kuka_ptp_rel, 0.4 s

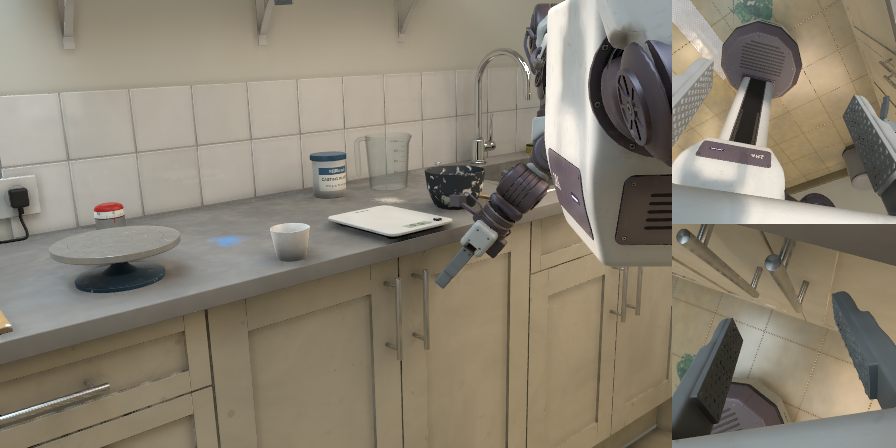R joints 16 107 -103 127 38 -22 85, 250 -520 830, 61 -13 -78, -23 -97 -2, 70. L joints 163 -12 -144 72 -17 88 -159, 443 -46 1322, 0 0 -100, 0 -100 0, 104. Torso joints 709. Camera 261 707 1230, 16 -96 -23, -99 -15 -5

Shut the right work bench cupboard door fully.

R: PTP_REL {A1 -0.57, A2 2.91, A3 -2.91, A4 2.40, A5 3.57, A6 3.53, A7 -2.03}
R: GRIP(79.9)
L: PTP_REL {A1 -0.09, A2 -0.11, A3 -0.02, A4 -0.19, A5 0.01, A6 0.08, A7 0.02}
